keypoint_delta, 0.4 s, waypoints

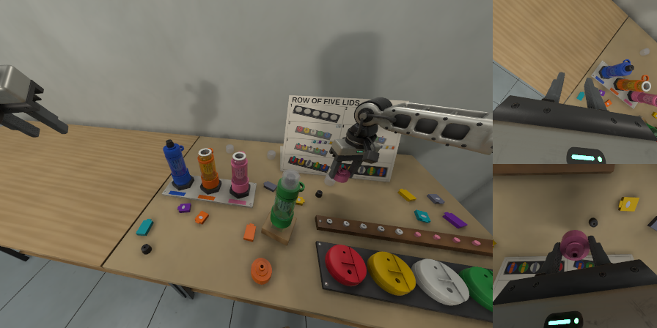R 310 370 391, 0 100 0, -100 0 -5, 49. L -402 157 298, -14 86 48, 96 0 27, 39. Base. Head -5 40. Camera 1269, 0 64 77, 100 0 0

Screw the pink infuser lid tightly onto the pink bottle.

R367445502488500516514500484 L500500500 B500500500
